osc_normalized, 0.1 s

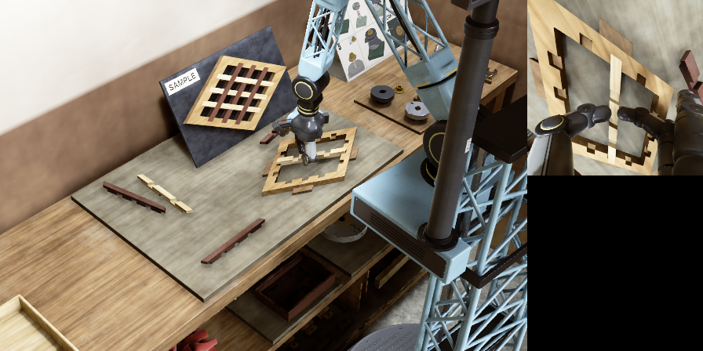R 556 31 52, 11 -4 -99, 91 -39 11, 8, tips 0 -18 158, 30 108 170, 0 13 160, -30 100 175. Camera -730 1254 1450, 59 -49 -64, -64 -77 0

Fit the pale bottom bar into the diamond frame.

[0.004, -0.007, -0.002, 0.000, 0.000, 0.000, 1.00, 0.000, 0.000, 0.000, 0.000, 0.000, 0.000, 0.000, 0.000, 0.000, 0.000, 0.000, 0.000]
